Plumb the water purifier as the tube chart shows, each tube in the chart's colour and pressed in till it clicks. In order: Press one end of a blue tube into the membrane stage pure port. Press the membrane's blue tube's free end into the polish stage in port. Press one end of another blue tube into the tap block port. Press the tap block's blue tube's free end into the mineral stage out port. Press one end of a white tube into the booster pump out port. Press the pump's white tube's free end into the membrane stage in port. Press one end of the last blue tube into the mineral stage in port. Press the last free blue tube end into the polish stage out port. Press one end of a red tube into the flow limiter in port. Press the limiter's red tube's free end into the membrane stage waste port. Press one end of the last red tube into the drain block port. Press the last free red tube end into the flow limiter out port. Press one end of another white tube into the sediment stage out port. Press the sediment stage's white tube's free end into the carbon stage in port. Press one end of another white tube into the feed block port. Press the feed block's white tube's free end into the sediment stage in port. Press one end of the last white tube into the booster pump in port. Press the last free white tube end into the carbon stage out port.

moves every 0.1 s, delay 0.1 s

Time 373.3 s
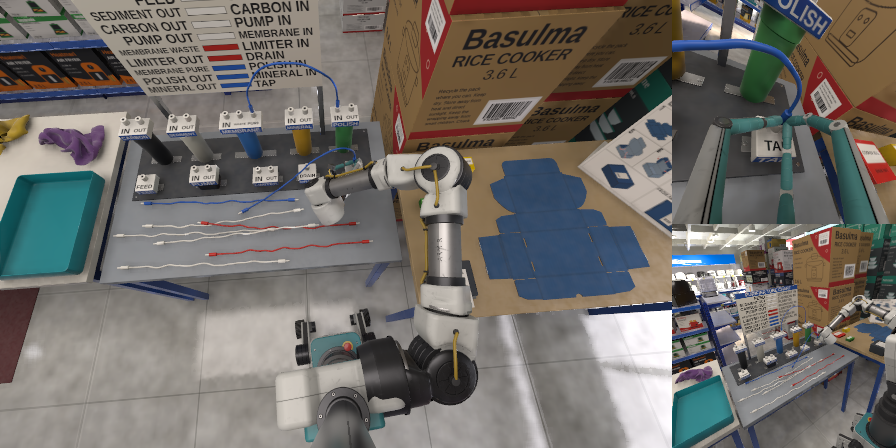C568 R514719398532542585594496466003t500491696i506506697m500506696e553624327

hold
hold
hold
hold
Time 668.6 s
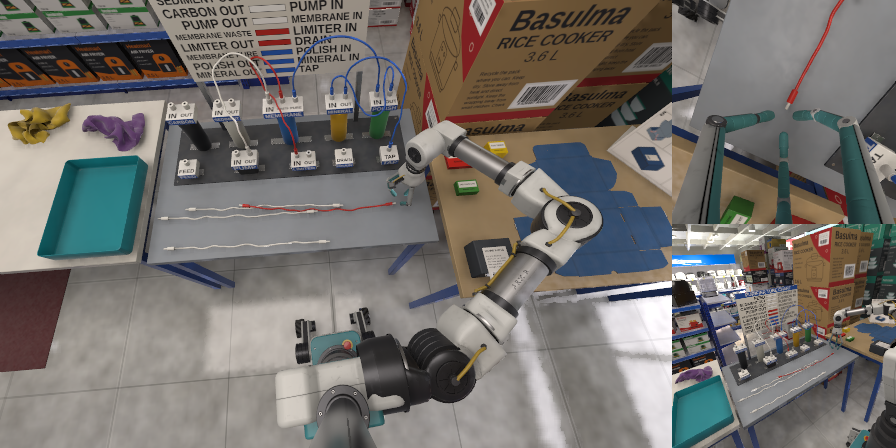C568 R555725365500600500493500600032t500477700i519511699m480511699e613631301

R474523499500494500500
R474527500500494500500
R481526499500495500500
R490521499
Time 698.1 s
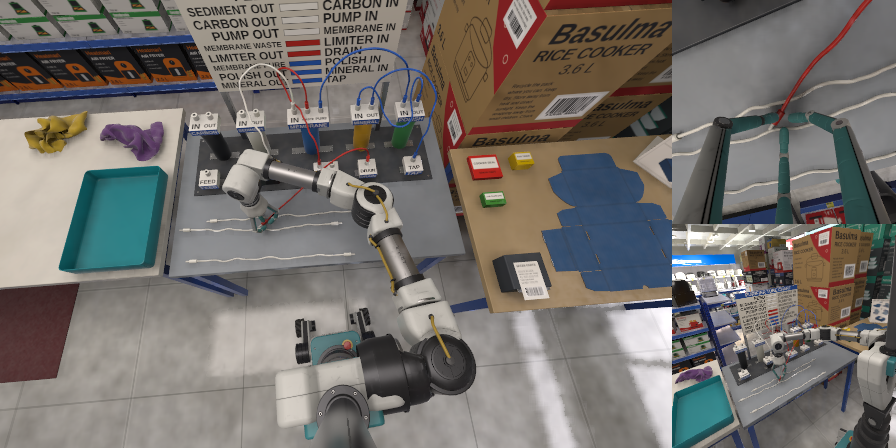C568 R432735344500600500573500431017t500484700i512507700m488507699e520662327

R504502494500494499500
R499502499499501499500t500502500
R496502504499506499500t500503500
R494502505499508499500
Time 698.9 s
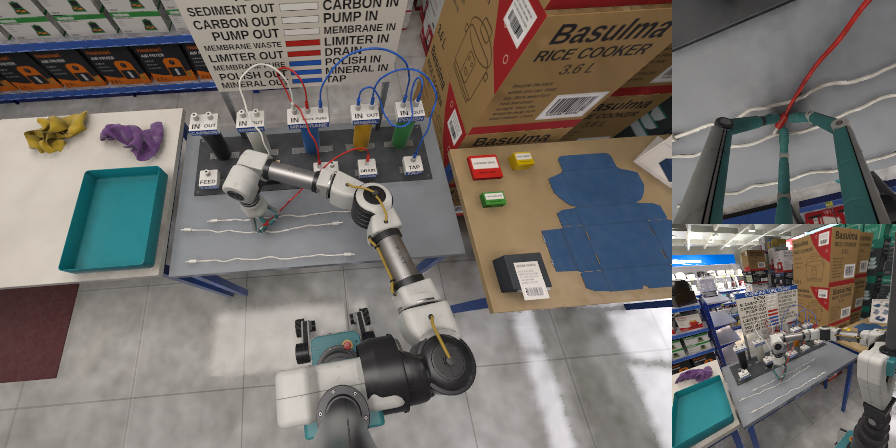C568 R432735344501600499571499430015t500486700i513507700m488507699e519662326

hold
Rt500498500i501501500m499501501
Rt500493500i506504500m494504501
Rt500492500i507504500m493504500
hold
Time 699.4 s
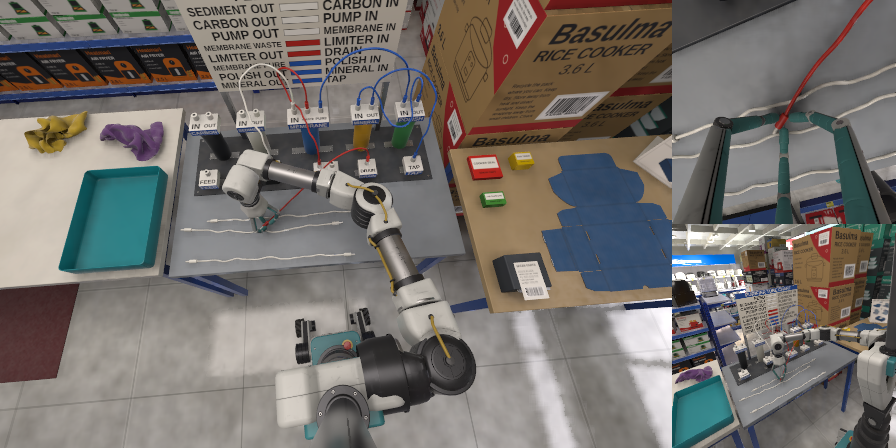C568 R432735344501600500571499430020t500483700i514508700m486508700e519662326

hold
hold
R500500499
R500503499
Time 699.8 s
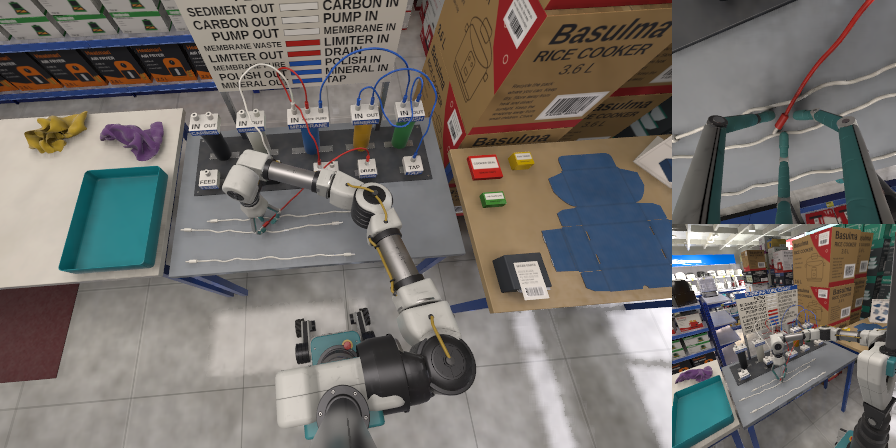C568 R432735344501600500571499430032t500478700i520511700m481511699e519662326

R500507498
R500507498
hold
hold
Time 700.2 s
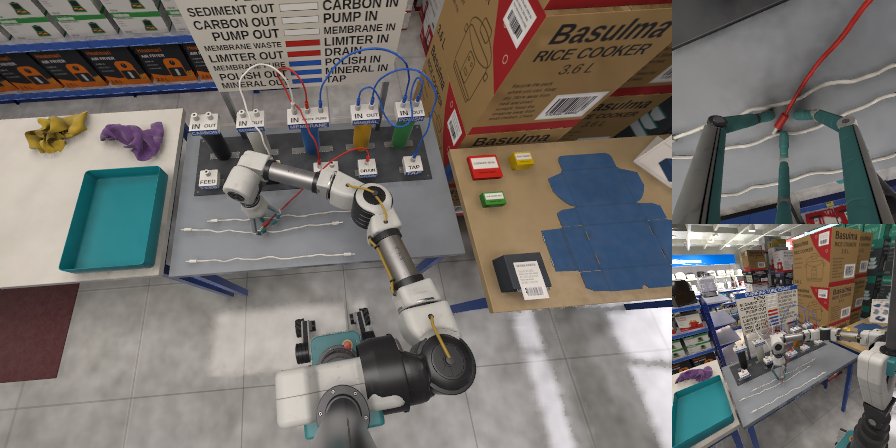C568 R432736344500600499571499430031t500478700i520511700m482511698e519662327

Rm498501502
hold
Rm498501503
R500502500
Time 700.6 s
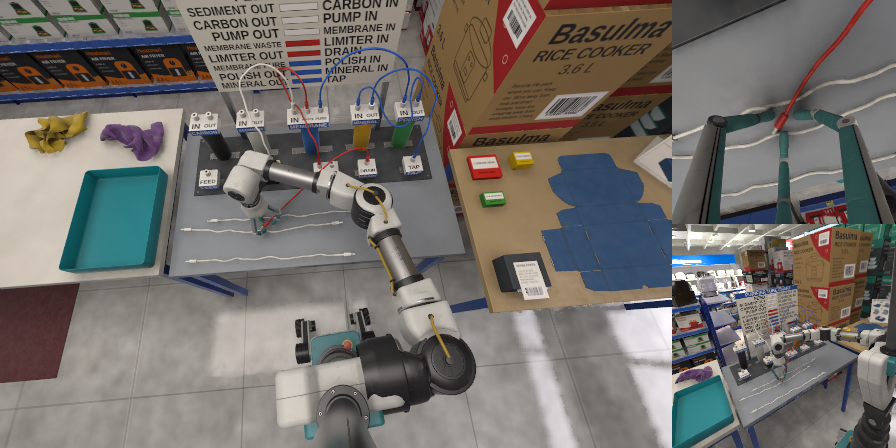C568 R432736344500600499571499430031t500478700i520511700m482511698e519663327

R500493499501500500500
R498484497m497502503
R492475488501501500500
R487471480m500500499
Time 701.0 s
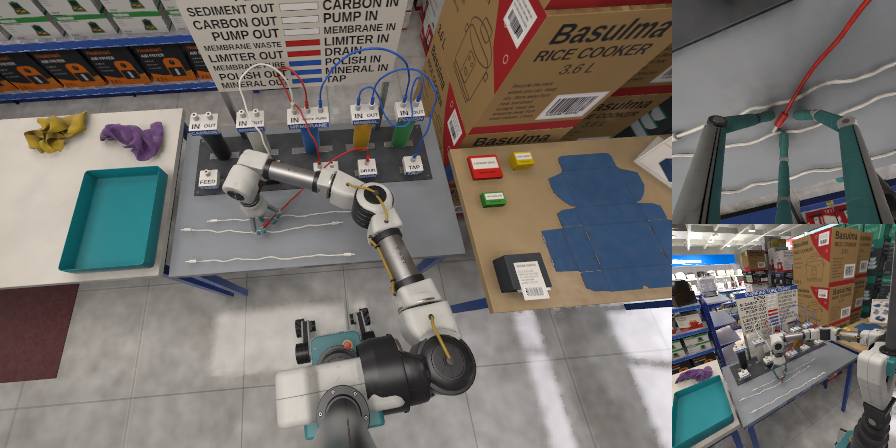C568 R432734343500600499571499430033t500478700i520511700m479512701e520662326

R486476477501501500500
R488484482501501500500
R493491489m501500499
hold
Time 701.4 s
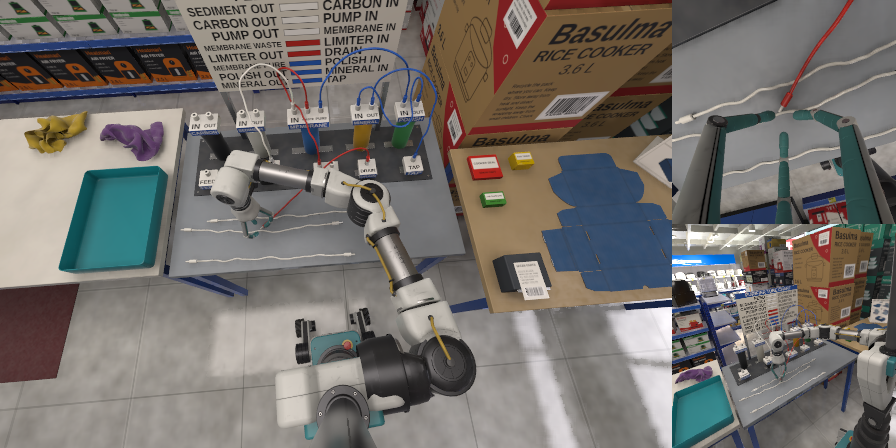C568 R428727337500600500570500429032t500478700i520511700m480511700e517658326

hold
hold
R507508510500501500500
R513517520
R515525521
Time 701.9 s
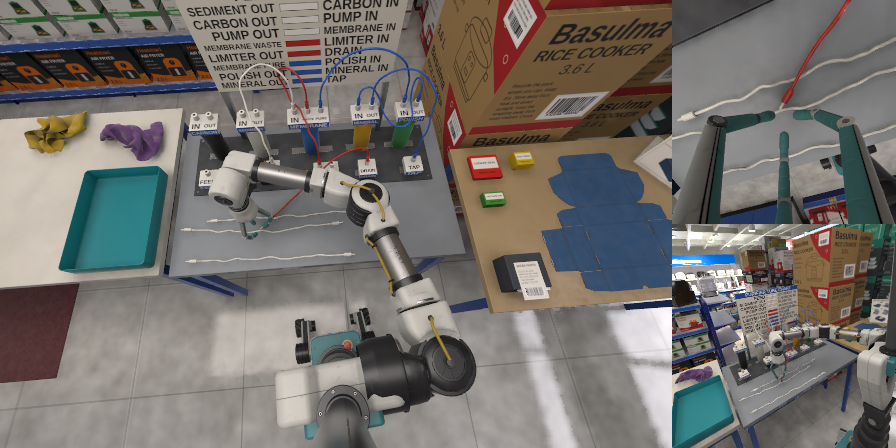C568 R428726337500600501570500429032t500478700i520511700m481511699e517658326

R510526514
R504519505500500500500
hold
hold
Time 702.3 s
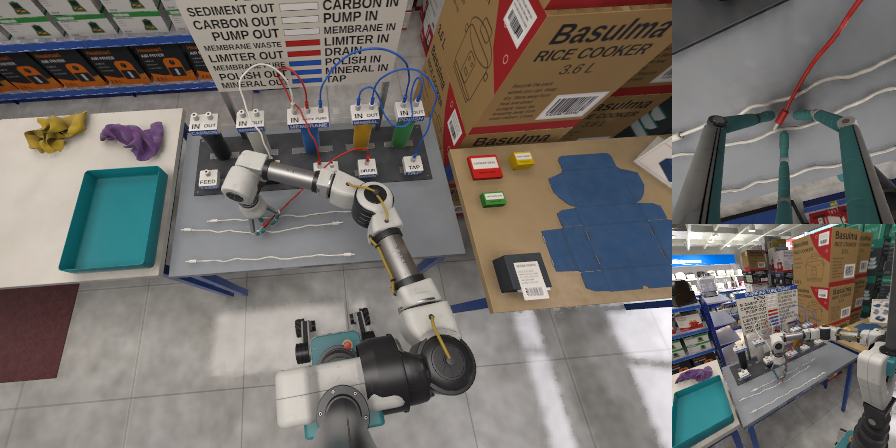C568 R432735343500600500569500428032t500478700i520511700m481511699e520662327

hold
hold
R499499500t500506499i495497499m504497500
R498498500
Rt500506500i495497500
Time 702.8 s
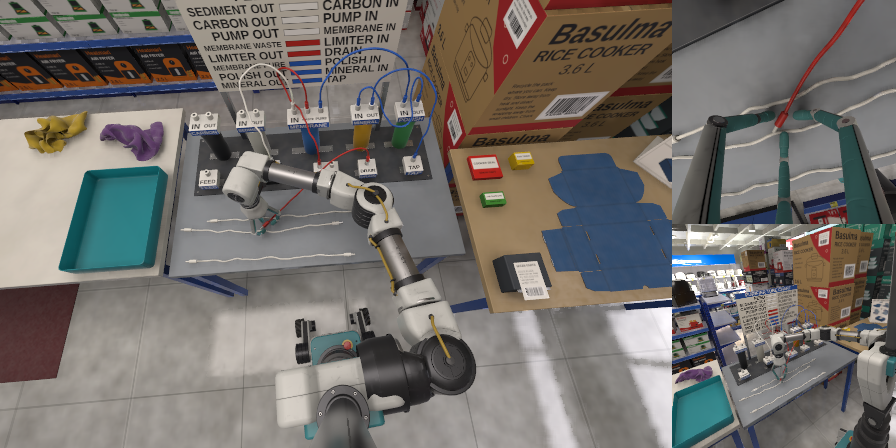C568 R432736343500600500569500428030t500479700i519511700m482511699e520662326

Rt500503500i496498500m504498500
Rt500504499i494497498m506497498
R500499499500499500500t500515495i482490493m519489493
R503499496500496500500t500502500i498499500m502499500
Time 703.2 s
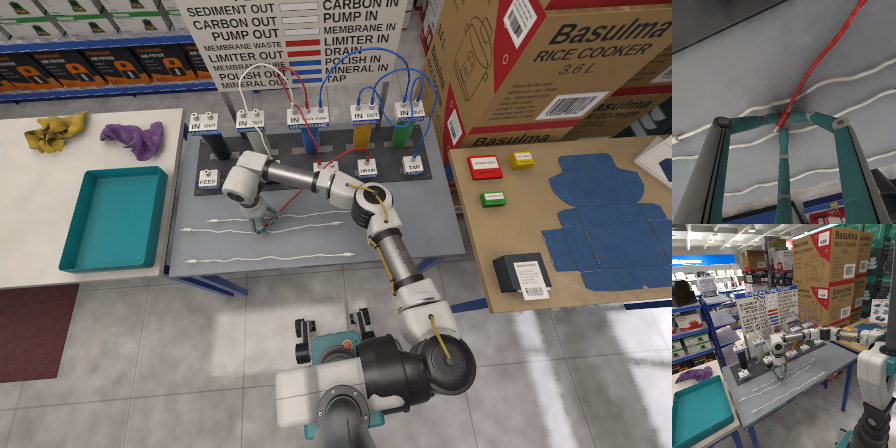C568 R432735343500600500569500428015t500486699i512507699m487507699e519662326

R505499494500493500500t500503499i497497499m503498499
R508501492500490500500t500501500i499499500m501499500
R507501492500490500500t500495502i506503502m495503502
R503500495500496500500t500493503i507504503
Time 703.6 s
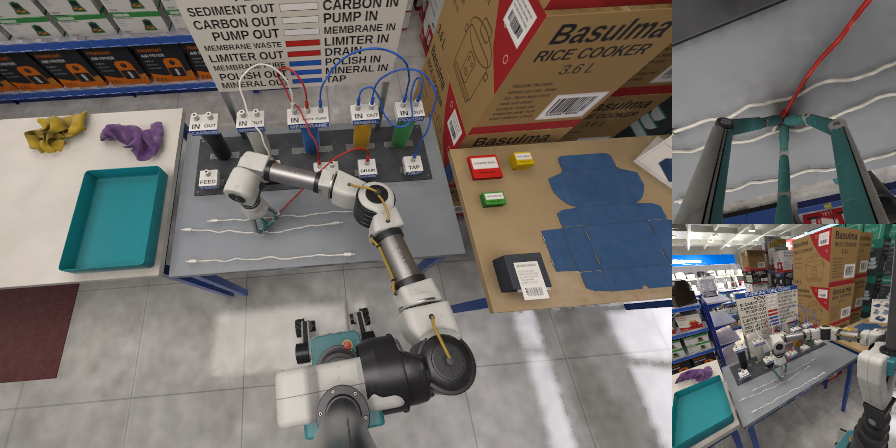C568 R433735342500600500574500433002t500491697i506503697m494504697e521662327

R498500501500503499500t500493502
R493501505500509499500
R491501506500510499500t500498501
R493499504500508500500t500501500
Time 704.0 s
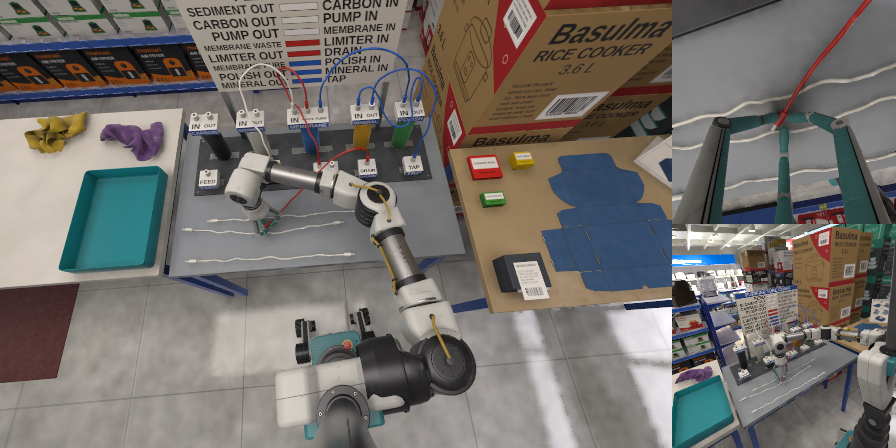C568 R433735342500600500574500433017t500483700i512507700m488507699e521662327

Rt500503499
hold
hold
Rt500498500i502501500m497501500
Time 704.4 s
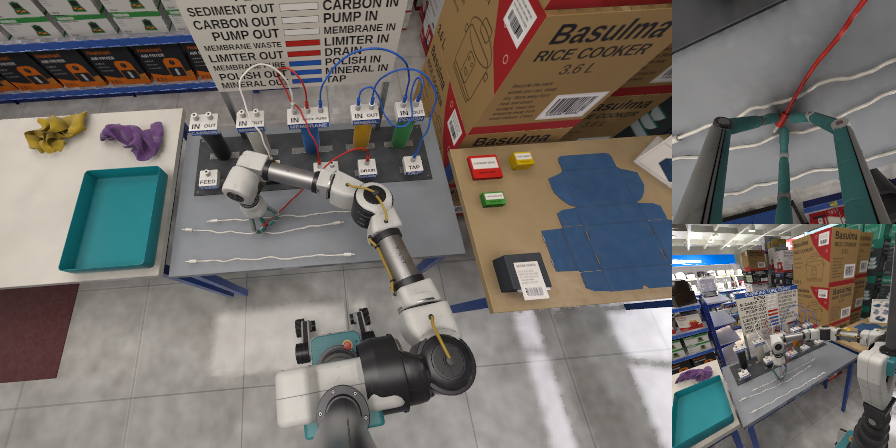C568 R432735343500600500569500428015t500485699i512507700m488507699e519662326

Rt500492500i507504500m492504500
Rm493504500
hold
R500500499
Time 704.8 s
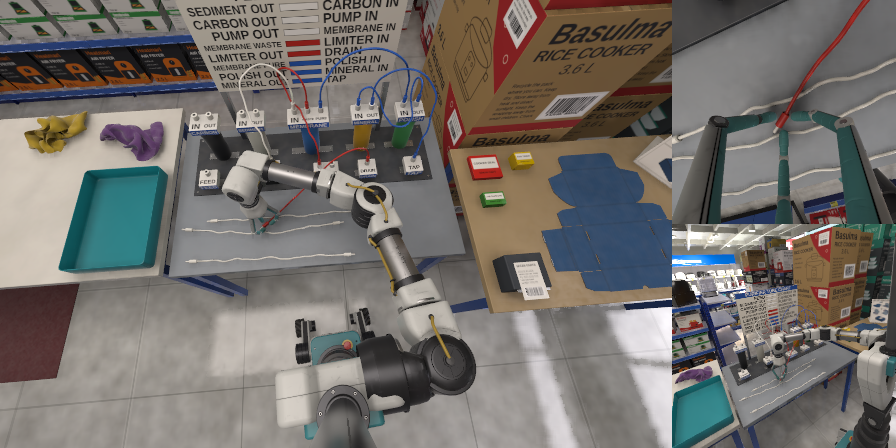C568 R432735343500600500569500428029t500479699i518510700m482510699e520662326

R500504499
R500507498
R500507498
hold
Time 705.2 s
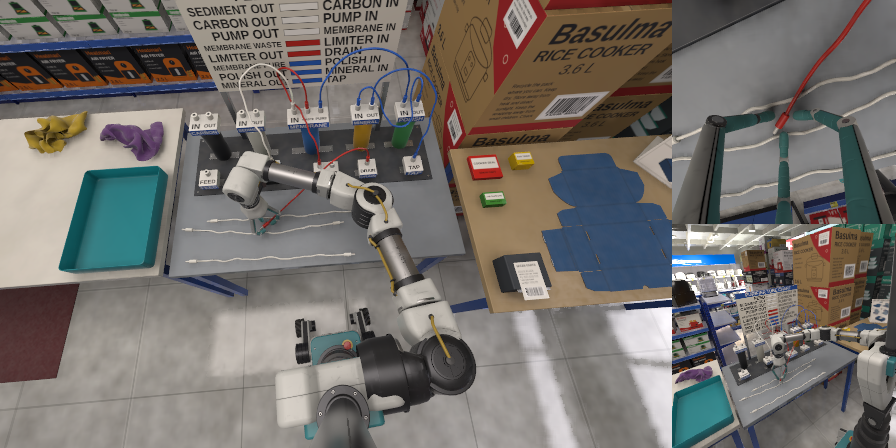C568 R432736343500600500569500428032t500478699i519511700m481511699e520662326

hold
hold
R500494499m498501502
R499484497
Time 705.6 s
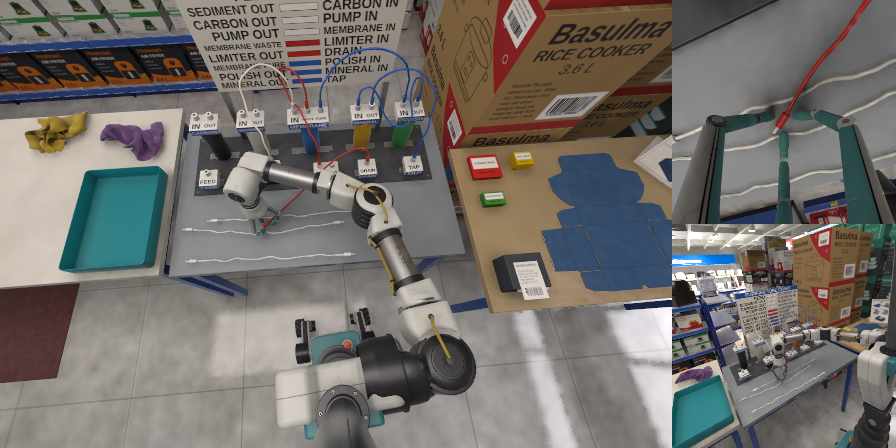C568 R432737343500600500569500428031t500478699i519511700m482511698e520663327

R493474490
R488470481e489490498
R486475479m501500500
R488483482m501500499
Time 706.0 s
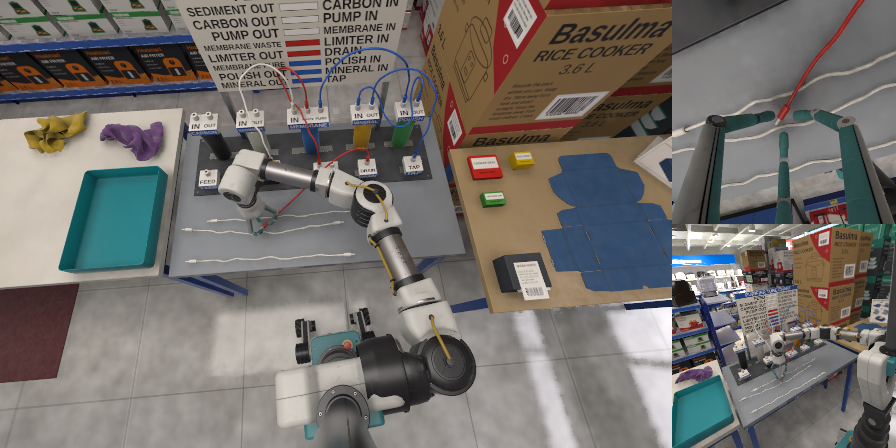C568 R430730341500600500569500428032t500478699i519511700m480512700e518659326

R493490489
hold
hold
hold
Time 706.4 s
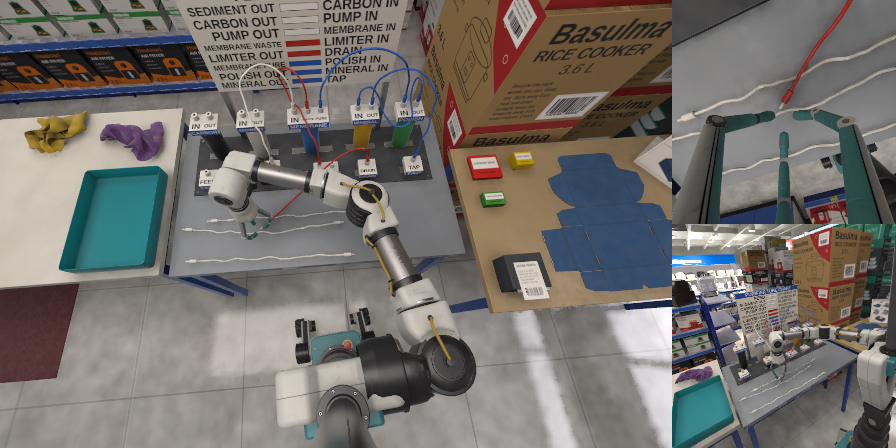C568 R428726336500600500569500428032t500478699i519511700m481511699e516658326

R505505506t500502500i497498500m502499500
R511512514t500504499i494497498m505497499
R516520521t500514496i481489493m518490494
R517524522t500501500i498499500m502499500
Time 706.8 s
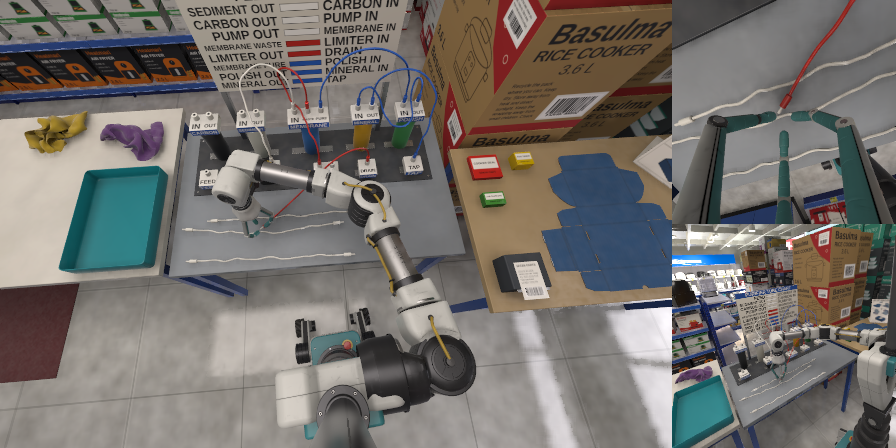C568 R430728339500600500569500428024t500481699i515509698m484509699e517659326

R512524515t500509498i490494497m510494497
R507521508500501500500t500493503i510506504m491505504
R502513502
R500507499m491505503
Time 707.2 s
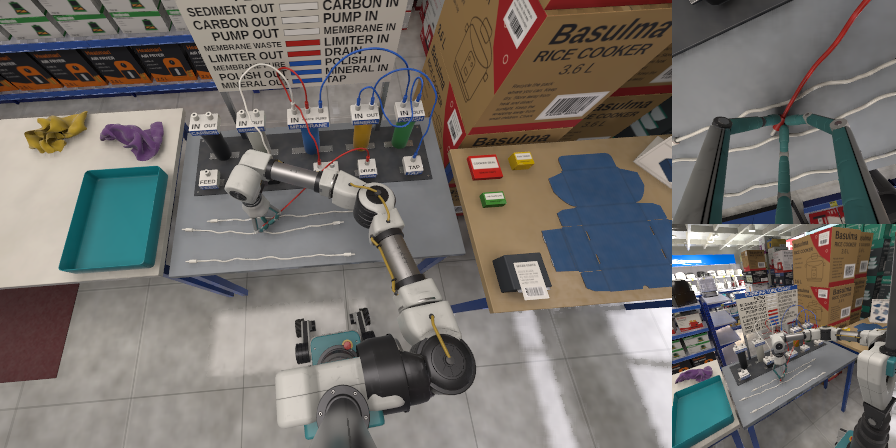C568 R434736344500600500569500428014t500485699i510506698m489507698e521663327

R498502497
R496500496
R494500494i501500500
R493500494
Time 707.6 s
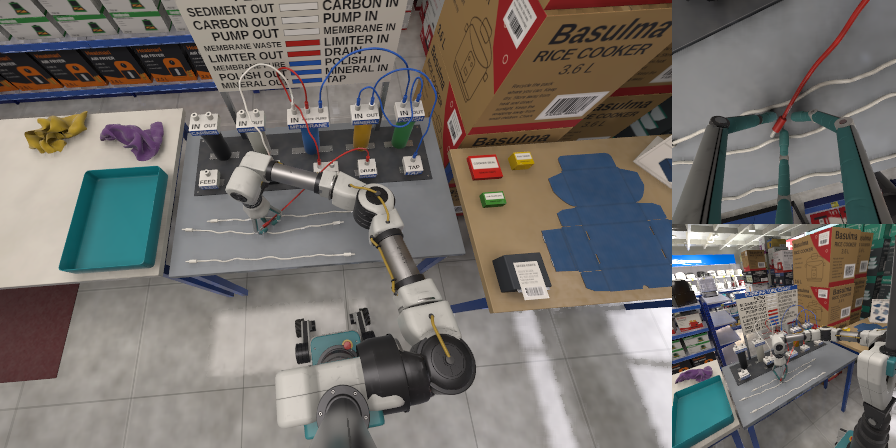C568 R433737344500600500569500427025t500481700i516510699m484510700e521664327

hold
R498501497
R500501499
Rt500500499m498500500
hold
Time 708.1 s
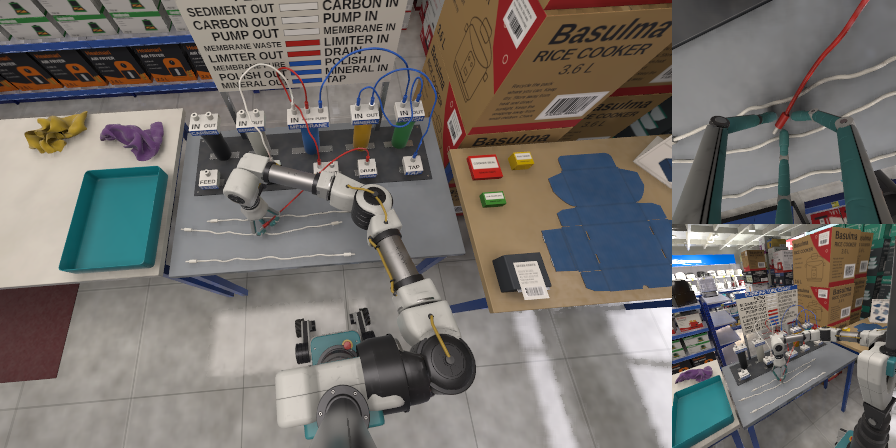C568 R432737343500600500569500427025t500481700i517509699m484509699e520664326

hold
Ri500501500
Rt500500501
Rt500503501i496499501m503498501
hold
Rt500505500i496498500m504498500
Rt500506500i495497500m505497500
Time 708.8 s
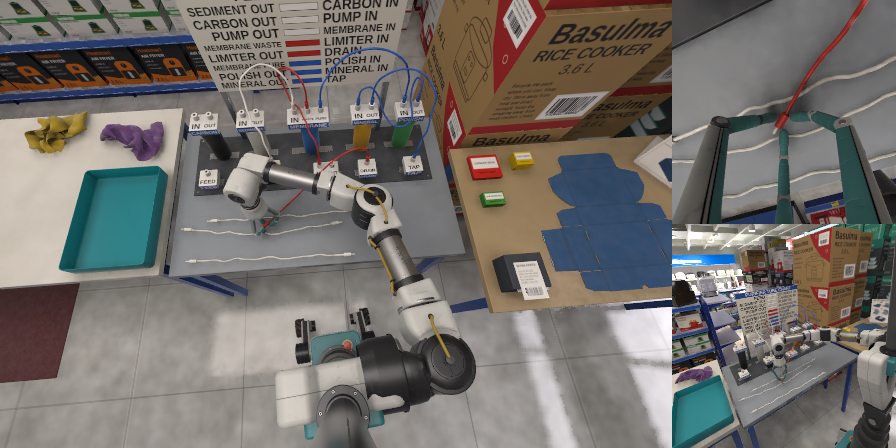C568 R432737343500600500569500427022t500483700i515509700m485509700e519664326

Rt500506500i495497500m505497500
Rt500504499i496497499m504498499
Rt500510495i488492494m513492494
Rt500517492i480488490m521487490
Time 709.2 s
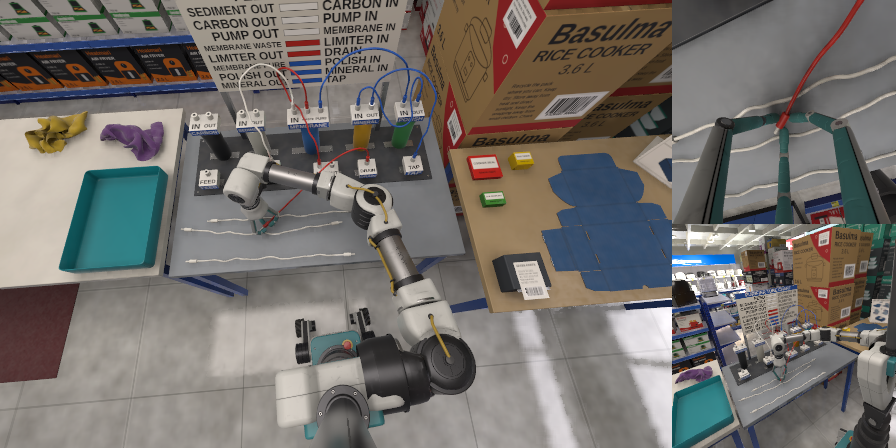C568 R432737343500600500569500427016t500486701i512508700m487508700e519664327

R501501500497500502500t500520492i480487490m522485489
R503501501492500508500t500520493i487488494m518484491
R504501503487500513500t500519493i492487495m513484492
R505501504484500516500
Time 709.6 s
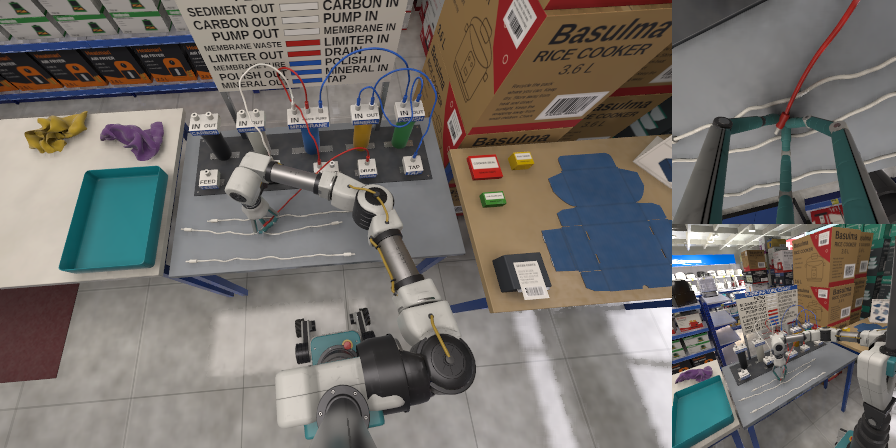C568 R432737343497600497569500427007t500487698i503506696m495507697e522665327

R505502504483500517500i492486495m512483493
R504503503483500517500
R504503503483500518500i494486495m511482492
R504504503483500518500
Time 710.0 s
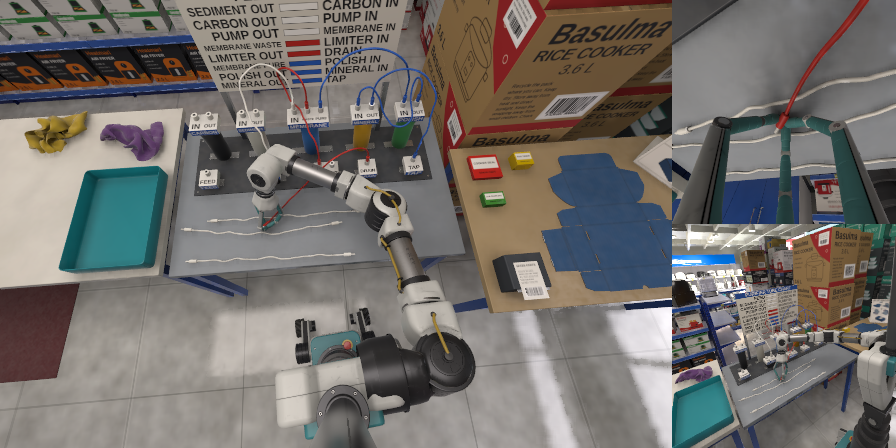C568 R432737343479595479569500428006t500486698i503506696m494507698e531673327

R504504503483500518500i495485496m511482492
R503505503483500518500t500520493i496486497
R503504502486500515500
R501503501491500509500i497485496m509483493
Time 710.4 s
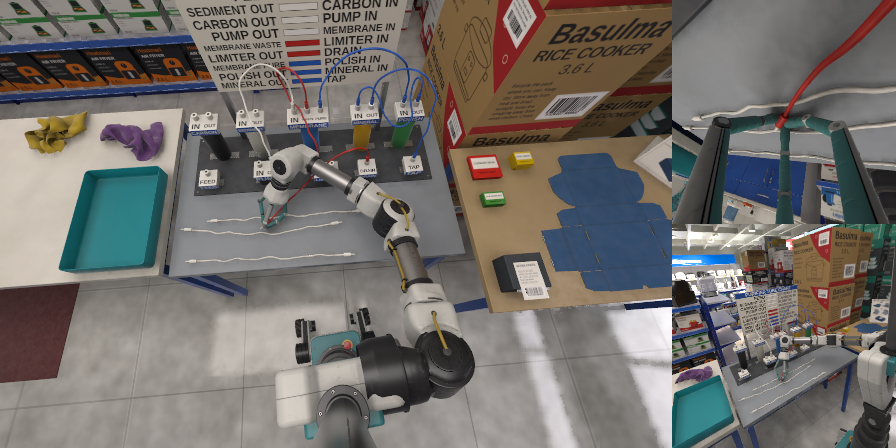C568 R432737343460584462569500428006t500486699i503505696m494505697e537682325

hold
hold
Rt500521492i499485497m509483493
hold
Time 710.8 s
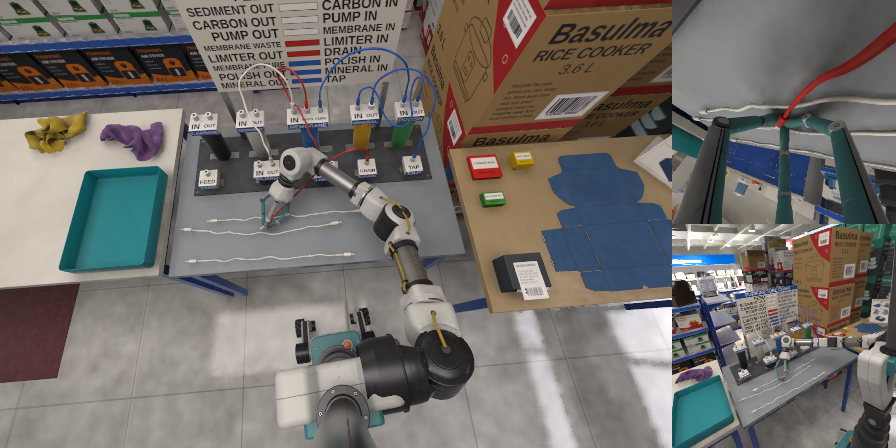C568 R432737343454577456569500428006t500485699i503505696m494504697e538686323

Ri500485497m508482493
hold
R500500499500500500500t500526490i499483497m510481493
R500488499504499502500t500533486i490478492m519477487
R501472498509497503500t500534485i489477491m520476486
R506461501516495505500t500532486
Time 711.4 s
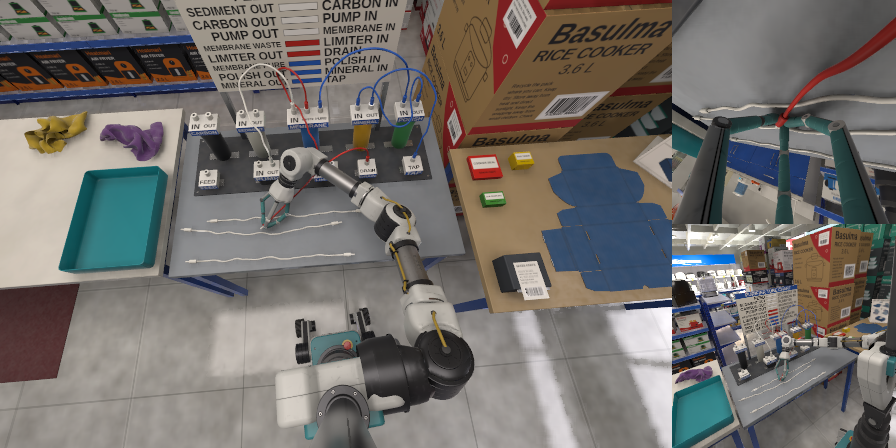C568 R432736343453577457570502428005t500485699i503504696m494504697e539686323

R512459503520493506500t500531487i491478492m517476488
R521468509522492506500t500524491i499484497m509481493
R527476513522491506500
R531483515522491506500
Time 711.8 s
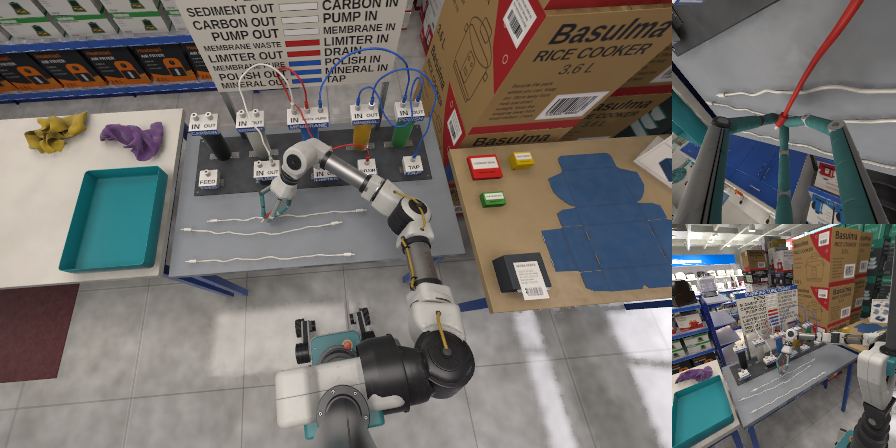C568 R437724346451582471574522436006t500485699i504504697m494504697e548681326

R533486516522491505500t500527489
R533487516523491504500
R533487516523491503500
R533487516523491503500t499526490i498483496
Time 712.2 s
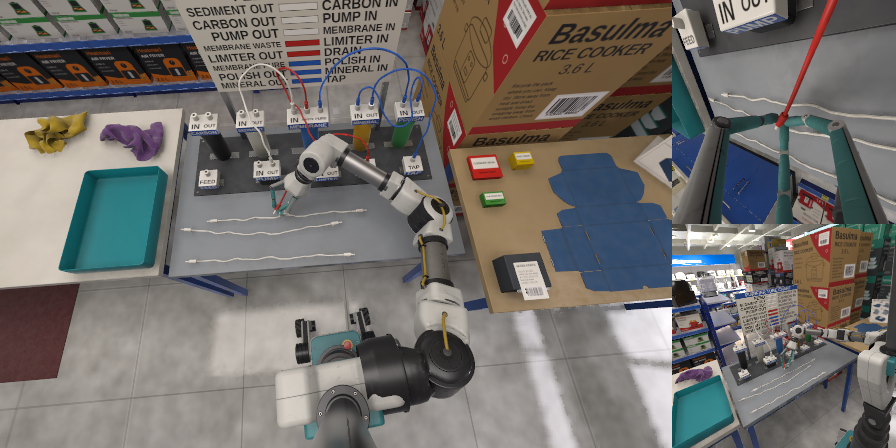C568 R447720353448585488578541452006t500485699i504504697m494504697e562678325

R533487517524491502500
R533488517524491502500
R533488517524492501500
R533488516523492500500
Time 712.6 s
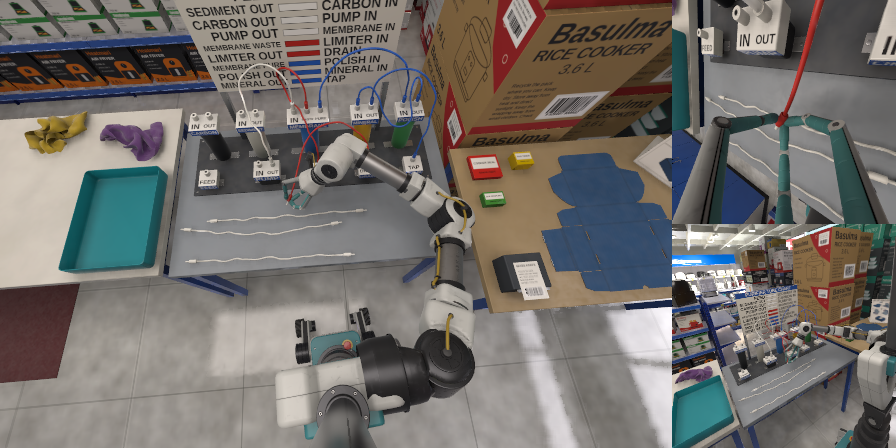C568 R458716360446584506580553474006t500485699i504504697m494504697e575675323

R533488516523492500500
R532488516524492499500
R532489516524492499500
R532488517524492498500
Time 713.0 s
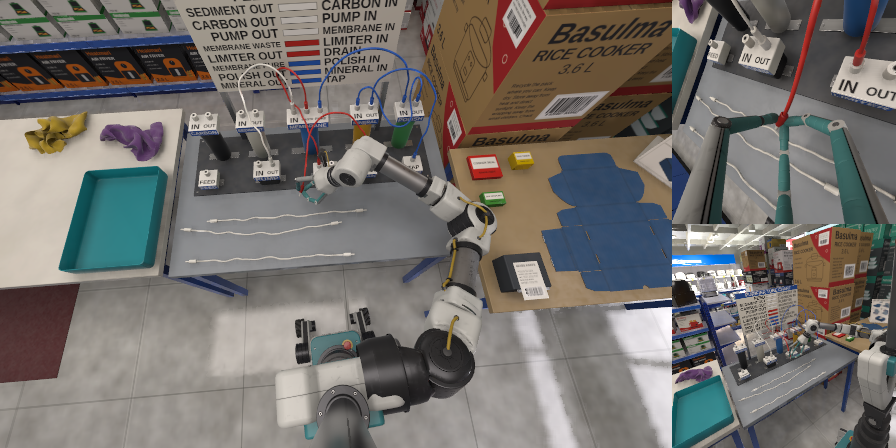C568 R469712367445580524582557496006t500485699i504504697m494504697e588673318

R533488517524492497500
R533488517524493497500
R533489516524493496500
R532490516524494496500
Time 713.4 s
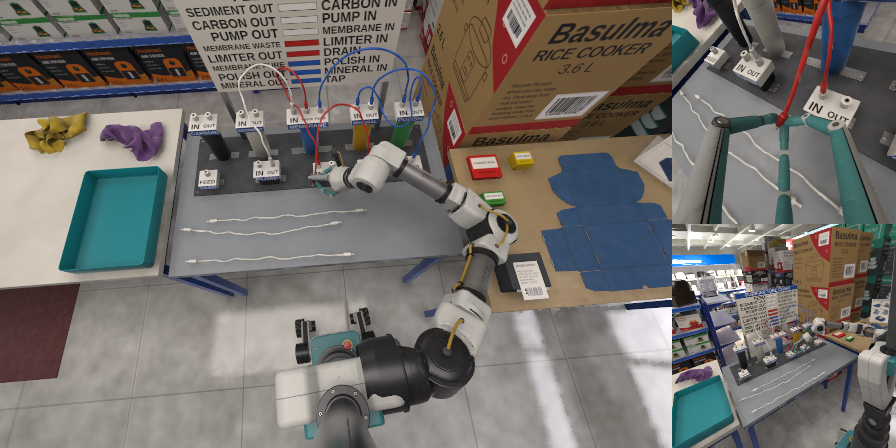C568 R480708374445573540583553519006t500485699i504504697m494504697e599671312

R532490517524494495500
R532489517524494495500
R532489517524494494500
R529491518524495494500t499527489m508482493
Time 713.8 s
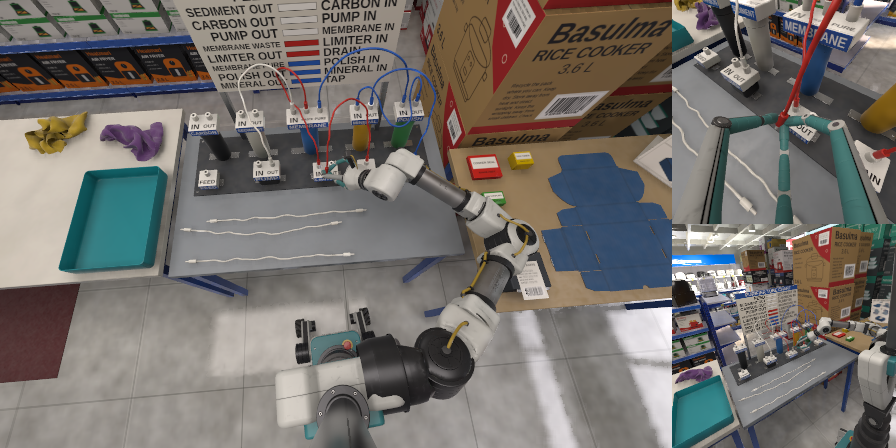C568 R491705381445563555583540538006t500485699i504504697m494504697e609670304

R525493520524496494500
R514499523524496493500
R502505526524496493500
R489512529524497492500
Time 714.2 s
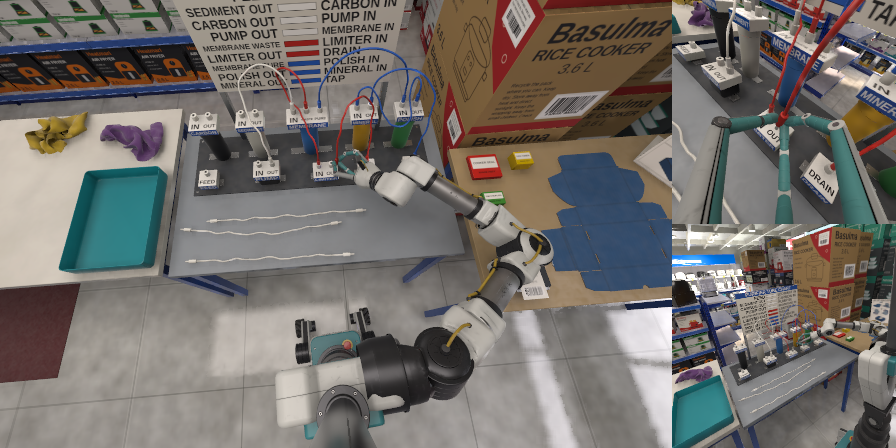C568 R498702389446550568583522551006t500485699i504504697m494504697e615669298

R481517531523498493500
R483519524517499494500t499528488i496482495m510481492
R489520514511500496500t499529487i495481494m511480491
R495515505505500498500t499530487i494480494m513479491
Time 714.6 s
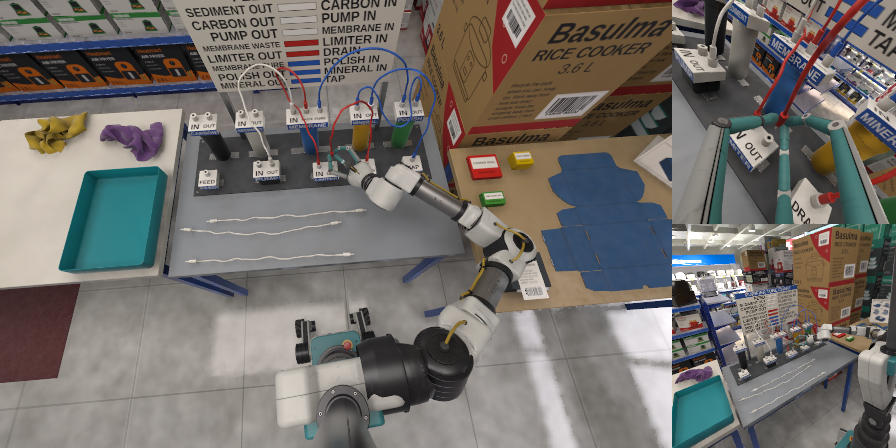C568 R494707399447538576583503556006t500485699i504504697m494504697e611676300

Rt499530487m512479491
Rt499530487i495480494
Rt499529488i497481495m510480492
Rt499526490i498484496m508482494
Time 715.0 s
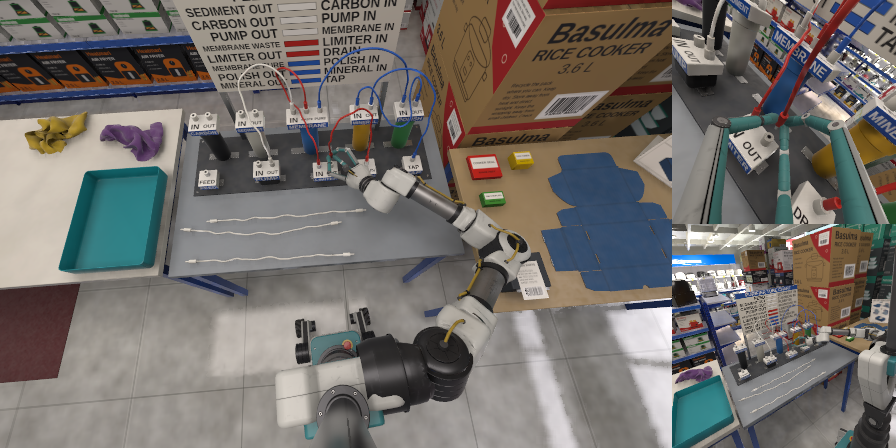C568 R493711400448536577583500556005t500485698i504504697m494504697e609680300

Rt499526490
Rt499526490
Rt499527489
R498498499
